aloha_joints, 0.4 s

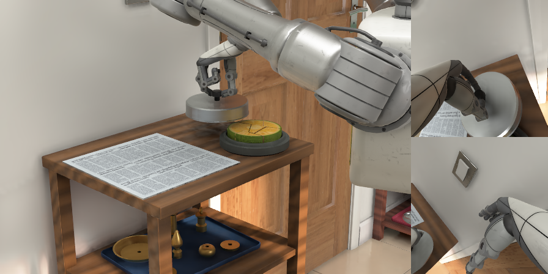R joints 74 85 -33 94 -95 92 -153, 585 -381 330, 0 0 -100, 100 0 0, 104, tips 9 -10 133, 25 112 135, 7 113 135, -11 113 131. L joints 111 7 -90 98 70 -83 120, 530 -250 99, 1 0 -100, -100 -4 -1, 9, tips 17 -33 122, 18 -68 123, 7 -48 67, -11 -47 60. Torso joints 547. Camera -114 1210 546, 40 -86 -33, -91 -42 -1
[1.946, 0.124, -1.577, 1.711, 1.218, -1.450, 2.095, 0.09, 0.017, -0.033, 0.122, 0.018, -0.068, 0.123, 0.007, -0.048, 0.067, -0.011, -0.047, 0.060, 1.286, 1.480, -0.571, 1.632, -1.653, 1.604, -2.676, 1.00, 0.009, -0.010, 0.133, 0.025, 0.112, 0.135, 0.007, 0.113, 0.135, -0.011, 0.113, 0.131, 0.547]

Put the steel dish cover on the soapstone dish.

[1.976, 0.158, -1.530, 2.004, 1.253, -1.564, 2.328, 0.00, 0.018, -0.046, 0.118, 0.020, -0.056, 0.117, 0.007, -0.048, 0.068, -0.011, -0.046, 0.061, 1.287, 1.479, -0.571, 1.631, -1.654, 1.605, -2.677, 1.00, 0.009, -0.010, 0.133, 0.025, 0.112, 0.135, 0.007, 0.113, 0.135, -0.011, 0.113, 0.131, 0.547]
